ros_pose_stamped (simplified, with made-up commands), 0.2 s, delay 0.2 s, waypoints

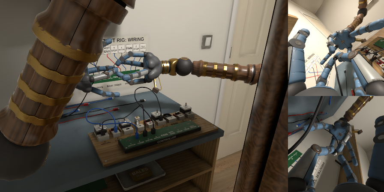R 623 78 236, 33 94 0, 0 0 100, 24, tips 0 -22 179, 142 0 161, 0 21 178, -142 0 161. L 627 107 234, 2 -99 11, -100 -2 0, 8, tips 0 13 178, 116 0 177, 0 -14 178, -116 0 177. Base. Camera -176 386 451, 82 -44 -37, -47 -88 1
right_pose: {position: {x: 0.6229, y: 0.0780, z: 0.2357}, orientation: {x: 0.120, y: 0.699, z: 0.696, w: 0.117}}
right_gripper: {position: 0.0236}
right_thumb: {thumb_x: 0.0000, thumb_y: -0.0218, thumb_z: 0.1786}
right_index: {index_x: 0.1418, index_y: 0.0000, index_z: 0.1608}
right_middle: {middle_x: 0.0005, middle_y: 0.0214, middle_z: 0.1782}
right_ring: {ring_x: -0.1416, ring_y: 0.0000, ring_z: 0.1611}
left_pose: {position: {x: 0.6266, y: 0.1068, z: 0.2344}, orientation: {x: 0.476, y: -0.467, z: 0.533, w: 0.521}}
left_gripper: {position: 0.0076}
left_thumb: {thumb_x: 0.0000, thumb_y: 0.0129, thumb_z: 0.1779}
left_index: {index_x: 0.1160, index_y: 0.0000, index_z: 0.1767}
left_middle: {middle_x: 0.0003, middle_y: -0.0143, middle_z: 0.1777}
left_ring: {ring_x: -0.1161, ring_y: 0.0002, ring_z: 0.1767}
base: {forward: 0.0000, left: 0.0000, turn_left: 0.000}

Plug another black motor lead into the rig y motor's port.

right_pose: {position: {x: 0.5981, y: 0.0034, z: 0.2368}, orientation: {x: 0.119, y: 0.696, z: 0.698, w: 0.120}}
right_gripper: {position: 0.0237}
right_thumb: {thumb_x: 0.0000, thumb_y: -0.0219, thumb_z: 0.1780}
right_index: {index_x: 0.1457, index_y: 0.0000, index_z: 0.1579}
right_middle: {middle_x: 0.0005, middle_y: 0.0220, middle_z: 0.1781}
right_ring: {ring_x: -0.1459, ring_y: 0.0000, ring_z: 0.1576}
left_pose: {position: {x: 0.6224, y: 0.1057, z: 0.2322}, orientation: {x: 0.465, y: -0.496, z: 0.522, w: 0.515}}
left_gripper: {position: 0.0000}
left_thumb: {thumb_x: 0.0000, thumb_y: -0.0184, thumb_z: 0.1540}
left_index: {index_x: 0.1157, index_y: 0.0000, index_z: 0.1769}
left_middle: {middle_x: -0.0005, middle_y: 0.0278, middle_z: 0.1417}
left_ring: {ring_x: -0.1163, ring_y: 0.0002, ring_z: 0.1766}
base: {forward: -0.0001, left: 0.0000, turn_left: 0.000}
